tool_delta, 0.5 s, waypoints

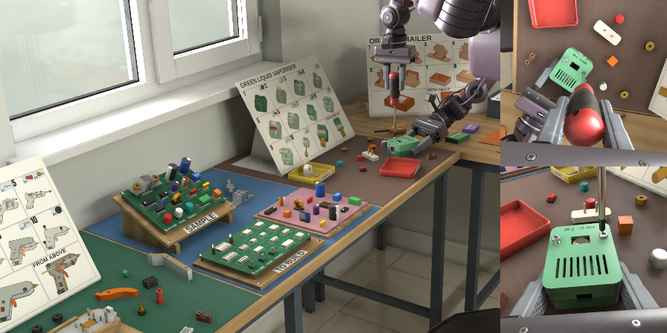R 441 721 1982, -81 45 -38, -42 1 91, 66. L 400 524 1986, 1 100 0, -83 1 55, 33. Base. Camera 1478, -2 36 93, 100 6 0

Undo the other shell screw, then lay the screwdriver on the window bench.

R500500500500500500490 L498505500500500625490 B500500500
